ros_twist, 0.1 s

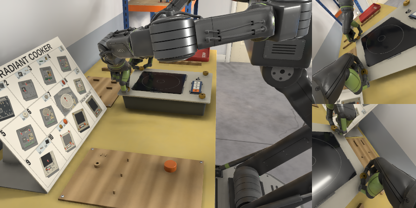R 502 -113 66, 0 0 -100, 89 46 0, 8, tips 18 31 106, 18 62 108, 7 45 63, -10 43 56, -22 42 51. L 507 102 67, -1 0 -100, -13 99 0, 8, tips 18 -31 106, 18 -62 108, 6 -45 62, -10 -42 56, -22 -42 51. Base. Camera 230 984 506, 16 -87 -47, -98 -18 0

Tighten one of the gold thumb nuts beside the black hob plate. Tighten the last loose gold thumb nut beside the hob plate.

right_twist: {linear: {x: -0.008, y: -0.002, z: 0.000}, angular: {x: -0.04, y: -0.01, z: -1.39}}
right_gripper: {position: 0.000}
right_thumb: {thumb_x: 0.000, thumb_y: 0.000, thumb_z: 0.000}
right_index: {index_x: 0.000, index_y: 0.000, index_z: 0.000}
right_middle: {middle_x: 0.000, middle_y: 0.000, middle_z: 0.000}
right_ring: {ring_x: 0.000, ring_y: 0.000, ring_z: 0.000}
right_little: {little_x: 0.000, little_y: 0.000, little_z: 0.000}
left_twist: {linear: {x: -0.005, y: 0.000, z: 0.000}, angular: {x: 0.00, y: 0.00, z: -1.38}}
left_gripper: {position: 0.000}
left_thumb: {thumb_x: 0.000, thumb_y: 0.000, thumb_z: 0.000}
left_index: {index_x: 0.000, index_y: 0.000, index_z: 0.000}
left_middle: {middle_x: 0.000, middle_y: 0.000, middle_z: 0.000}
left_ring: {ring_x: 0.000, ring_y: 0.000, ring_z: 0.000}
left_little: {little_x: 0.000, little_y: 0.000, little_z: 0.000}
cmd_vel: {linear: {x: 0.000, y: 0.000}, angular: {z: 0.00}}
